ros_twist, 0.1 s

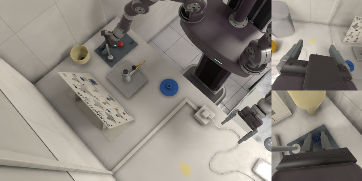R 417 -544 32, 66 -24 -71, -35 -94 -1, 29. L 348 334 351, 84 -10 -53, -12 -99 0, 94. Base. Camera 758 218 1506, -19 -26 -95, -73 69 -4

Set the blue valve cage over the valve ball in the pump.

right_twist: {linear: {x: -0.003, y: 0.005, z: 0.098}, angular: {x: 0.00, y: 0.00, z: 0.00}}
right_gripper: {position: 0.000}
left_twist: {linear: {x: 0.000, y: 0.000, z: 0.000}, angular: {x: 0.00, y: 0.00, z: 0.00}}
left_gripper: {position: 0.094}
cmd_vel: {linear: {x: 0.000, y: 0.000}, angular: {z: 0.00}}
